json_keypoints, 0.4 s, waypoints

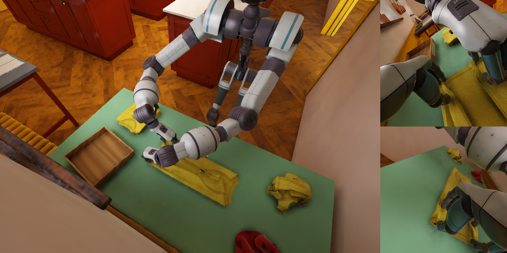R 698 -158 28, 1 0 -100, 0 100 0, 41, tips 21 27 153, 30 88 155, 6 89 154. L 835 -157 26, 0 0 -100, -1 100 0, 41, tips 21 -28 153, 30 -88 154, 6 -89 154. Base. Camera 1123 200 974, -51 -26 -82, -49 87 2
{"right": {"points": [695.8, -158.4, 147.7, 697.5, -188.6, 27.6, 697.5, -127.2, 27.8], "thumb": [21.4, 26.9, 152.9], "index": [29.7, 88.5, 154.8], "middle": [5.5, 89.0, 154.2]}, "left": {"points": [834.9, -157.2, 146.2, 835.1, -126.6, 26.3, 835.5, -187.1, 26.1], "thumb": [21.1, -27.6, 153.1], "index": [29.8, -88.4, 154.4], "middle": [6.0, -88.6, 154.3]}, "base": [0.0, 0.0, 0.000]}

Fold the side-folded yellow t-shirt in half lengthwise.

{"right": {"points": [695.6, -158.2, 141.6, 697.5, -188.5, 21.6, 697.4, -127.1, 21.8], "thumb": [21.5, 26.6, 152.9], "index": [29.7, 88.4, 154.8], "middle": [5.5, 89.1, 154.2]}, "left": {"points": [834.8, -157.3, 140.5, 835.0, -126.6, 20.6, 835.4, -187.3, 20.4], "thumb": [21.2, -27.3, 153.2], "index": [29.8, -88.5, 154.3], "middle": [6.0, -88.7, 154.3]}, "base": [-0.1, 0.2, 0.000]}
